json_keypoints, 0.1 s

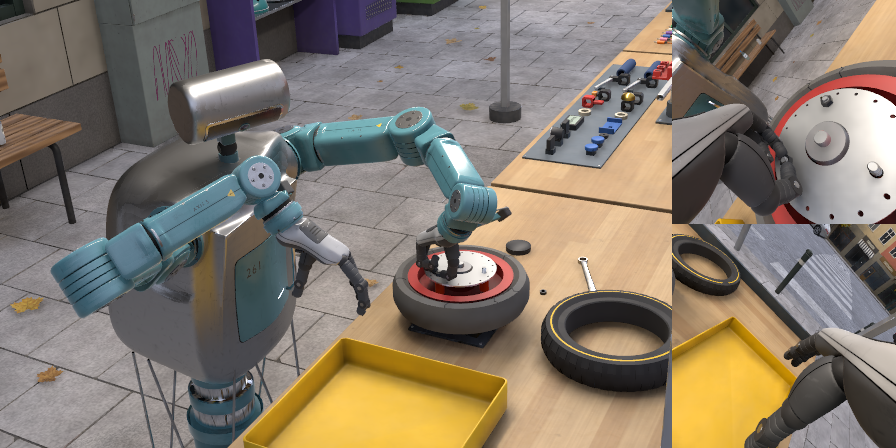R 447 -262 265, 0 0 -100, 100 0 0, 96, tips 15 -12 123, 21 106 124, 4 106 125. L 487 96 115, 0 0 -100, 93 -37 0, 2, tips 18 -33 106, 19 -57 107, 6 -44 71. Base. Camera 1081 -1378 1020, -43 79 -44, 89 45 -8
{"right": {"points": [447.3, -262.0, 385.4, 389.1, -261.4, 265.5, 505.1, -262.0, 265.3], "thumb": [15.1, -12.1, 123.1], "index": [21.2, 105.7, 124.2], "middle": [4.1, 106.3, 125.3]}, "left": {"points": [486.9, 96.1, 234.6, 496.9, 91.6, 114.5, 476.3, 99.9, 114.6], "thumb": [17.7, -33.3, 106.2], "index": [18.7, -57.4, 107.3], "middle": [6.5, -43.6, 70.9]}, "base": [0.0, 0.0, 0.000]}

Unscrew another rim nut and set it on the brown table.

{"right": {"points": [447.4, -262.4, 385.5, 389.3, -261.5, 265.5, 505.3, -262.3, 265.4], "thumb": [15.0, -12.0, 123.1], "index": [21.2, 105.6, 124.3]}, "left": {"points": [486.9, 96.1, 233.6, 495.9, 92.2, 113.5, 477.2, 99.3, 113.6], "thumb": [17.7, -35.9, 104.9], "index": [19.6, -53.3, 105.3], "middle": [6.5, -43.5, 68.6]}, "base": [0.0, 0.2, 0.000]}
